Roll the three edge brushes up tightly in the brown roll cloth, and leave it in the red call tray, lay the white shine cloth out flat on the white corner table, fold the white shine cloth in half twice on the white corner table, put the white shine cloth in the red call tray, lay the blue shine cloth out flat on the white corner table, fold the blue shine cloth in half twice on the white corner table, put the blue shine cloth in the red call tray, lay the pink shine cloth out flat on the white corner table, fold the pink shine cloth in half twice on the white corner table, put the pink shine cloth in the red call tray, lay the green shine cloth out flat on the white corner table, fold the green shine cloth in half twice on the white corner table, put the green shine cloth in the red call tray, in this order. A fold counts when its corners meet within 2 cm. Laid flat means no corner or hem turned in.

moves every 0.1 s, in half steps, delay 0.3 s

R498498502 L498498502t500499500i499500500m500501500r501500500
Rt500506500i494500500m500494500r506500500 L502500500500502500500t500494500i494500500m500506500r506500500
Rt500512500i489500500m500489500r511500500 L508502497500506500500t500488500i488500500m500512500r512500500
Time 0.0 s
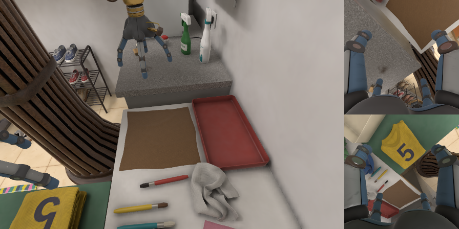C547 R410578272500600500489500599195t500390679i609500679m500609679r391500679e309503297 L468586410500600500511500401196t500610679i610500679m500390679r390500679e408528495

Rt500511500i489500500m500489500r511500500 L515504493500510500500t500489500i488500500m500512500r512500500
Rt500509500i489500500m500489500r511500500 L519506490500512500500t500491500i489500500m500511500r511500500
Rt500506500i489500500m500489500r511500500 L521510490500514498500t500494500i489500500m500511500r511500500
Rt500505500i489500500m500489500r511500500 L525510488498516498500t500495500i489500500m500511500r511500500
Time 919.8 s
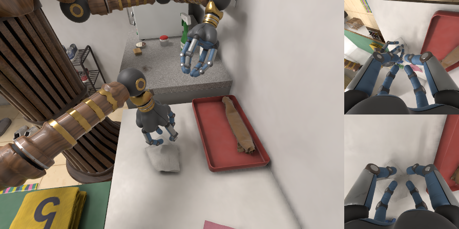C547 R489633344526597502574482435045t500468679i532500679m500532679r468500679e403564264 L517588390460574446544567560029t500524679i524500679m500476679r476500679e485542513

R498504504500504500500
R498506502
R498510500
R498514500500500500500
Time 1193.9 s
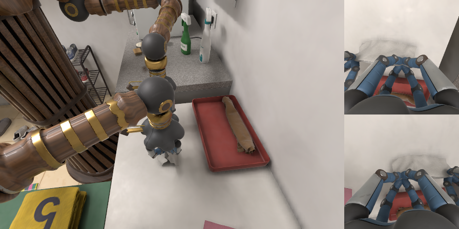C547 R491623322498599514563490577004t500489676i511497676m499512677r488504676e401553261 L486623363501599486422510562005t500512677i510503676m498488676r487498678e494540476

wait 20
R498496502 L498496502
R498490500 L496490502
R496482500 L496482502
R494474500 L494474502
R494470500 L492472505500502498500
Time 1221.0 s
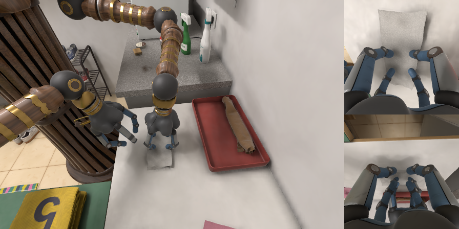C547 R453628338536593503560474575044t500468679i532500679m500532679r468500679e372556249 L483641343485599499565511576066t500542679i543500679m500457679r458500679e490558447

L502504504t500496499i493500498m500508497r506500498
L502506504t500490497i485500495m500516494r515500495
L502506502t500484493i476500489m500524489r523501490
Lt500484493i477500489m500523489r523500489
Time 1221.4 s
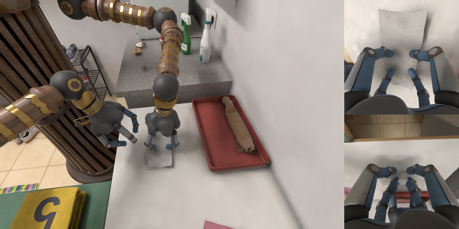C547 R453628338536593503560474575044t500468679i532500679m500532679r468500679e372556249 L484642343484599499564511576063t500541678i541500679m500458679r459499678e490558447

L500502502t500488496i484500493m500516493r516500493
L502500504t500495500i494500499m500507499r507500499
L502500504i500500503m500500503r500500503
Lt500514507i521500511m500478511r479500511
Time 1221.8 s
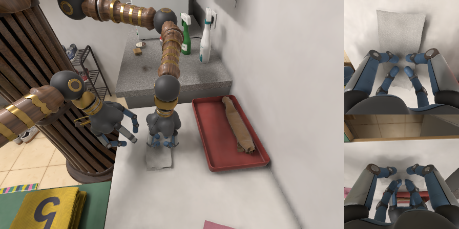C547 R453628338536593503560474575044t500468679i532500679m500532679r468500679e372556249 L484643343484599499564511576021t500523671i517500668m500483668r483500668e490559447

Lt500514507r479500510
Lt500512505m500483507
Lt500510505r490500504
Lt500510504r491499503
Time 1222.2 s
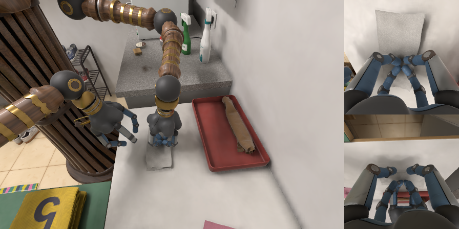C547 R453628338536593503560474575044t500468679i532500679m500532679r468500679e372556249 L485643343484599499564511576029t500525674i524500675m500477674r477500674e490559447

Lt500510505r490499504
Lt500511504
Lt500511504r490499504
Lt500512504r490498504
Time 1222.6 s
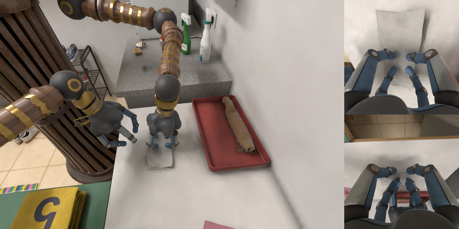C547 R453628338536593503560474575044t500468679i532500679m500532679r468500679e372556249 L485642343484599499564511576045t500530677i534500678m500466678r469501677e490559447

L500510506r489498504
L502512506t500505502r495498502
L502514506t500499500i495500498m500504498r502499499
L502514506t500495498i489500496m500511496r509499497
L502512506500502502500t500490496i481500492m500519492r517500493
Lt500486494i477500488m500524488r522501489
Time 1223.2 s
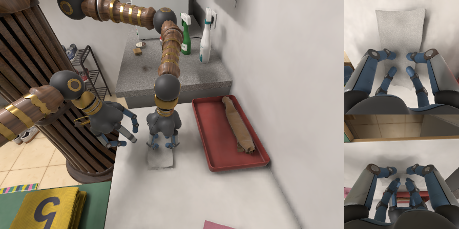C547 R453628338536593503560474575044t500468679i532500679m500532679r468500679e372556249 L485642343485599499564511576045t500531677i534500678m500466678r469500677e490559447

L498506502t500489495i482500490m500519490r518501490
L500502502t500492497i489500494r512500494
Lt500496500i495500500m500505499r505500499
L500498502t500496499i495499499m500506498r507500498
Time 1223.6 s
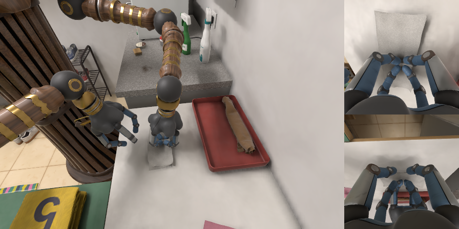C547 R453628338536593503560474575044t500468679i532500679m500532679r468500679e372556249 L486644343484599499564511576008t500516671i511500668m500489668r489500668e490560447

L502500502t500495499
Li494499498m500508497r508500497
L502500504i495499498m500507497r507500497
Li496499499m500506498r506501498
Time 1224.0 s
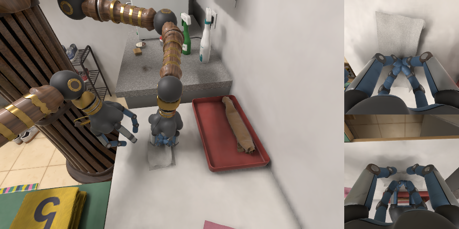C547 R453628338536593503560474575044t500468679i532500679m500532679r468500679e372556249 L486644343484599499564511576007t500515672i510501669m500489670r489500670e490560447

Lt500497500i498499500m500504499r504501499
L500502502t500499500i501499501m500501500r501501500
Lt500501501i503499502m500499501r499501501
Lt500503502i505499503m499497502r497501503
Lt500504503i507499504m499495503r494501504
Lt500506504i507500505m499494504r493501505
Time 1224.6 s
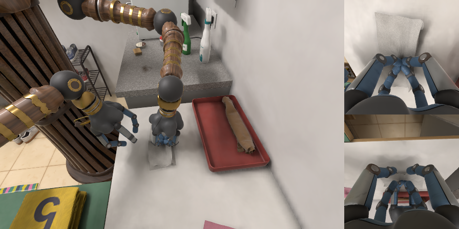C547 R453628338536593503560474575044t500468679i532500679m500532679r468500679e372556249 L487644343484599499564511576008t500515674i511501671m501488672r489499671e490560447

Li506500504m500494504r493501504
Lt500506504r494501503
hold
Li502500501
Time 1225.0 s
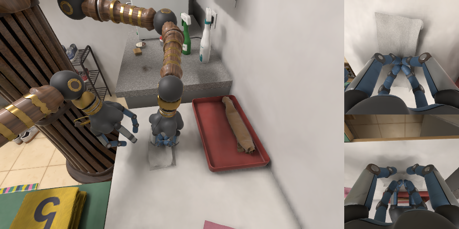C547 R453628338536593503560474575044t500468679i532500679m500532679r468500679e372556249 L487643343484599499564511576014t500515674i518500676m500482676r485499675e490560447

L500504504t500508504i503500501m500497501r493501503
L500500504t500517504i512500501m500488501r484500504
L500494504t500525504i522500501m500477501r473500504
L498490504500498500500t500525503i525500501m500475501r471500503
L498488502t500525502r474500502
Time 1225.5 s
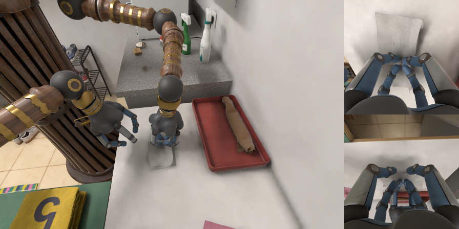C547 R453628338536593503560474575044t500468679i532500679m500532679r468500679e372556249 L487643343484599499565511576019t500517675i522500678m500478678r482500676e490559447

L498488502t500520500r480500500
L498488502t500511500r490500500
L498488502t500500501r500499500
L496488500t500496499i494500498m500506498r506500499
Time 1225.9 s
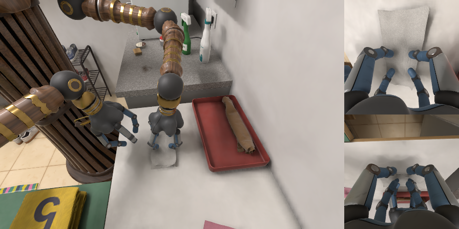C547 R453628338536593503560474575044t500468679i532500679m500532679r468500679e372556249 L487641343484599499564511576075t500547679i547500679m500453679r452500679e490558448

L496490500t500489497i484500495m500516495r517500496
L496492502t500483494i474500491m500526491r525500492
L496494502t500501501i506500501m500494501r498500501
L496494502t500506503i514500504r490500504
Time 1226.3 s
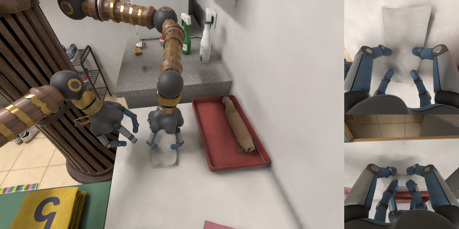C547 R453628338536593503560474575044t500468679i532500679m500532679r468500679e372556249 L487639343484599499564511576077t500550678i546500678m500454678r450500678e491557448

L496496502m500482505
L496498502
L494500502
L494500502
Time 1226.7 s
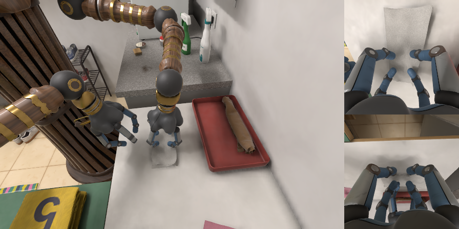C547 R453628338536593503560474575044t500468679i532500679m500532679r468500679e372556249 L486638343484599499564511576072t500548678i544500678m500456678r455500678e491557448

L494498502
L494498500
L494498500e500494494
L494498502
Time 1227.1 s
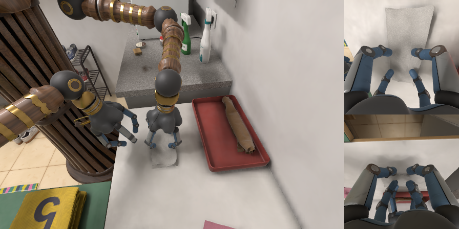C547 R453628338536593503560474575044t500468679i532500679m500532679r468500679e372556249 L485638343484599499564511576078t500549679i548500679m500452678r452500679e491557448

L494498502
hold
L496500502
hold
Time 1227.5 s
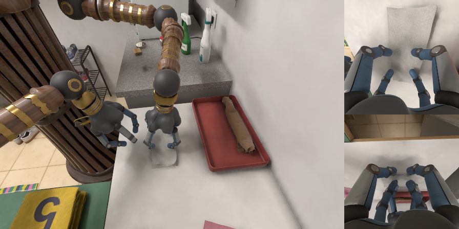C547 R453628338536593503560474575044t500468679i532500679m500532679r468500679e372556249 L484638343484599499564511576078t500549679i548500679m500452678r452500679e491556447

hold
L498498502
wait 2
L502496506500502498500
L509494507
L513492509500504500500
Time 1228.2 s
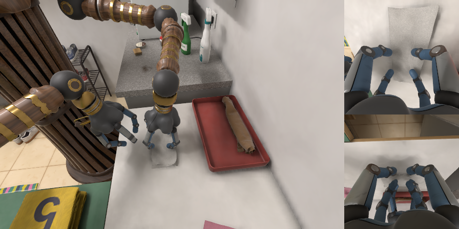C547 R453628338536593503560474575044t500468679i532500679m500532679r468500679e372556249 L484638343484599499564511576078t500549679i548500679m500452678r452500679e491556447

L513492509
L511494507498502500500
L509496507498502498500
L504498506
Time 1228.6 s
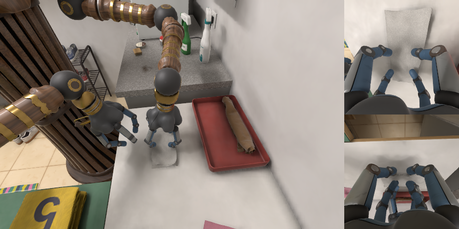C547 R453628338536593503560474575044t500468679i532500679m500532679r468500679e372556249 L486637344484599499566511575078t500549679i548500679m500452678r452500679e491556448

L500502502
L498508502
L498510502
L498510502
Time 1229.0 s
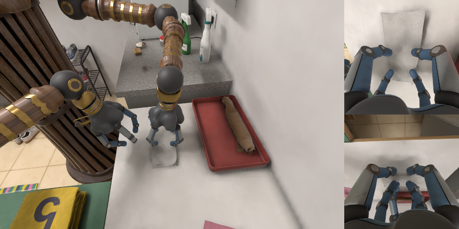C547 R453628338536593503560474575044t500468679i532500679m500532679r468500679e372556249 L488637345485599499566511574078t500549679i548500679m500452678r452500679e491556449

L498510502
L498508502
L500506502500500500500
L500506502
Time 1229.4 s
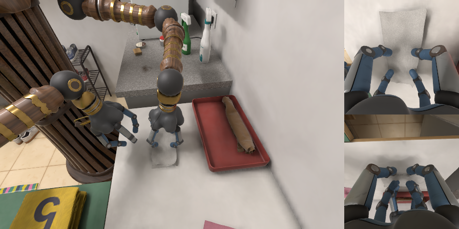C547 R453628338536593503560474575044t500468679i532500679m500532679r468500679e372556249 L487640345485599499566511574078t500549679i548500679m500452678r452500679e491557449

L498506502
L498504502
hold
L498502502
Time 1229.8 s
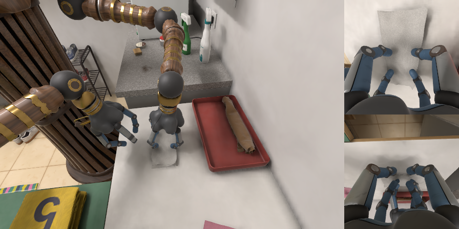C547 R453628338536593503560474575044t500468679i532500679m500532679r468500679e372556249 L488641345485599499566511574077t500548679i548500679m500452678r452500679e491558449

Lt500499500i499500500m500501500r501500500
L500504502t500497499i495500499m500505499r506500498
L500506502t500492498i488500497m500512497r513500496
L500506502t500486496i479500493m500521493r521500493
L500506502t500483494i475500490m500525490r525500490
L500506502t500487496i481500493m500518493r518500493
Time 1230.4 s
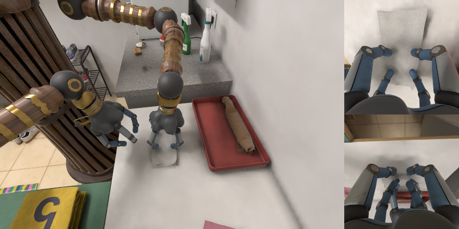C547 R453628338536593503560474575044t500468679i532500679m500532679r468500679e372556249 L488642345485599499566510574072t500546678i546500678m500454678r455500678e491559449

L500502504t500494499i493500499m500506499r507500499
L500500504t500513506i520500509m500481509r480500509
L502498502t500513507i520500510m500481510r480500510
Lt500512506
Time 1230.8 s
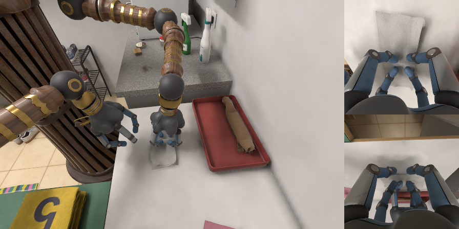C547 R453628338536593503560474575044t500468679i532500679m500532679r468500679e372556249 L488643345485599499567511574030t500528672i521500669m500479669r480500669e491560449

L502504504t500506504i504500502m500497502r494500503
Lt500502501i495500498m500505498r501500500
L502508504t500499500i489500496m500510496r506500498
L504508504t500495498i484500494m500515494r511500496
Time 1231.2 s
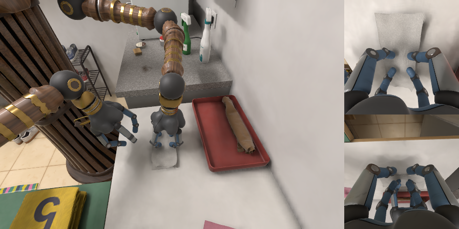C547 R453628338536593503560474575044t500468679i532500679m500532679r468500679e372556249 L489642344485599499567511574055t500535677i539500679m500461679r465500677e491559449

Lt500493498i484500494m500515494r514501495
L500504502t500490496i482500492m500518492r517500492
L500502502t500491496i485500493m500515493r515500493
L500500502t500494498i491500497m500509497r509500497
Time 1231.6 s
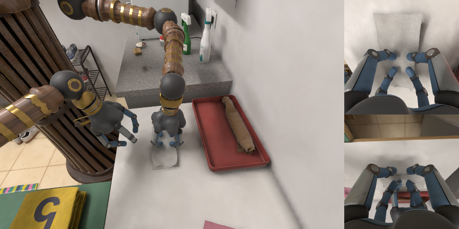C547 R453628338536593503560474575044t500468679i532500679m500532679r468500679e372556249 L490643345485599499566510574038t500530675i527500675m500472674r472500675e490560449

L502500502t500498501i498500501m500502501r502500501
Lt500500502i502500503m500499503r499500503
L500498504t500511507i518500510m500483510r483500510e500496494
L500498504i512500508m500487508r487500508
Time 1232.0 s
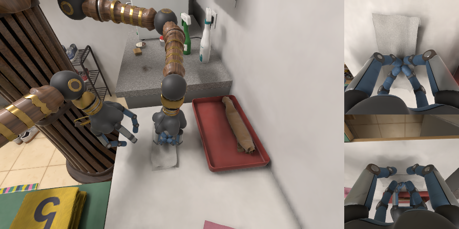C547 R453628338536593503560474575044t500468679i532500679m500532679r468500679e372556249 L490644345485599499566511574013t500520671i512500669m500487668r488500669e490560449

L502500502t500506503i504500503m500495503r495500503
Lt500503502i495500498m500504498r501500500
Lt500503502i496500499m500503499r500499501
L500504504t500505503i500500501m500500501r497500502
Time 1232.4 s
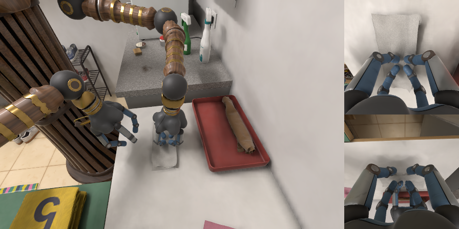C547 R453628338536593503560474575044t500468679i532500679m500532679r468500679e372556249 L490643345485599499567511574029t500524675i525500678m500475677r479501675e491559448

Li503500502m500497502
Lt500506503i503500501r495500502
R500496494 L500498504t500520506i518500504m500483504r480500506
R499492486502500502500 L500490504500498502500t500541508i546500505m500455505r452500507
R498490480502498504500 L498484502t500556505i559500502m500445503r441500504
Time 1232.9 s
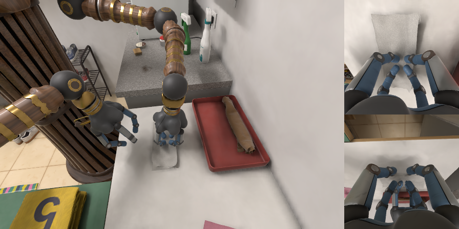C547 R453628338536593503560474575044t500468679i532500679m500532679r468500679e372556249 L491643345485599499566511574027t500523675i522500677m500477677r480500675e491559449

R500490474502498504500 L498482504t500558499i549500499m500448498r445498501
R500488470504498506500 L500484504500498502500t500548494i531500496m500469496r449497493
R499486466504498506500 L500484502t500525494r465498492
R499486464504498506500 L498486502500498500500t500502499r491500497
